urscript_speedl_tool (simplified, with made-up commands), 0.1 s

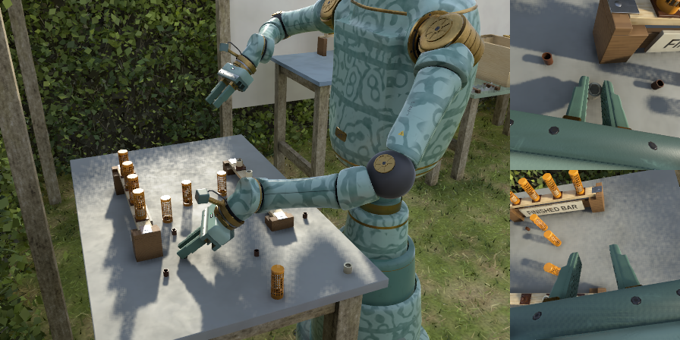R -121 439 1369, -65 65 -40, -52 2 86, 38. L -162 640 912, -76 64 -3, -5 -1 100, 17. Base. Camera 661, 0 44 90, 100 0 0

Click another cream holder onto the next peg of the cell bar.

right: speedl(in_tool([0.000, 0.000, 0.000, 0.00, 0.00, 0.00]), a=5)
right: rq_move(166)
left: speedl(in_tool([0.057, 0.010, -0.060, 0.00, 0.00, 0.00]), a=5)
left: rq_move(254)
set_base([0.000, 0.000, 0.00])
